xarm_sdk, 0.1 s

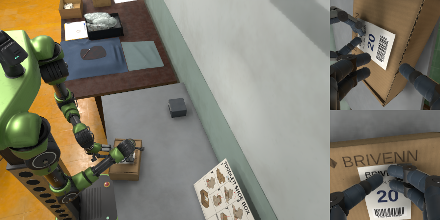R 391 -7 102, 1 0 -100, -21 -98 0, 7, tips 0 -11 141, 12 12 143, -12 13 143. L 269 17 129, 70 -2 -71, -71 2 -70, 40, tips 0 29 145, 12 -28 146, -12 -28 146. Base. Camera 430 -758 1444, 13 62 -77, 98 -17 3
right.set_servo_cartesian([390.7, -6.5, 102.4, -179.8, -0.5, -12.2])
right.set_gripper_position(45)
right.move_thumb(0.0, -11.3, 141.4)
right.move_index(11.5, 11.9, 142.7)
right.move_middle(-11.5, 12.8, 143.3)
left.set_servo_cartesian([268.8, 16.9, 129.4, -135.3, 0.0, -91.5])
left.set_gripper_position(269)
left.move_thumb(0.0, 29.1, 145.3)
left.move_index(11.5, -28.0, 146.3)
left.move_middle(-11.5, -28.0, 146.3)
base.move(0.0, 0.0, 0.0)

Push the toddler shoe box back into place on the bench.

right.set_servo_cartesian([389.6, -7.7, 92.5, -180.1, 0.2, -12.1])
right.set_gripper_position(165)
right.move_thumb(0.0, -20.7, 145.1)
right.move_index(11.5, 20.7, 146.6)
right.move_middle(-11.5, 19.6, 146.1)
left.set_servo_cartesian([233.5, 22.3, 105.0, -138.3, 0.1, -97.5])
left.set_gripper_position(273)
left.move_thumb(0.0, 29.5, 145.4)
left.move_index(11.5, -28.1, 146.2)
left.move_middle(-11.5, -28.1, 146.2)
base.move(0.0, -0.1, 0.0)
